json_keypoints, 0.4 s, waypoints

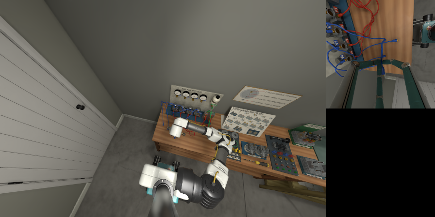R 410 13 184, 37 8 -93, -74 63 -24, 1, tips 0 -4 200, 5 9 201, -7 -1 199. Base. Camera 40 11 1183, 49 13 -86, 25 -97 0
{"arm": {"points": [365.9, 3.7, 294.7, 418.3, 6.2, 186.2, 402.6, 19.6, 181.0], "thumb": [0.0, -4.4, 199.9], "index": [4.9, 8.7, 200.6], "middle": [-6.6, -1.4, 199.1]}, "base": [0.0, 0.0, 0.000]}

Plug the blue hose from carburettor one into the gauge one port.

{"arm": {"points": [444.2, 7.4, 331.2, 494.2, -5.1, 218.2, 474.5, 56.1, 221.0], "thumb": [0.0, 22.4, 187.2], "index": [-28.1, -16.2, 180.7], "middle": [26.2, -15.1, 181.4]}, "base": [0.1, 0.0, 0.000]}
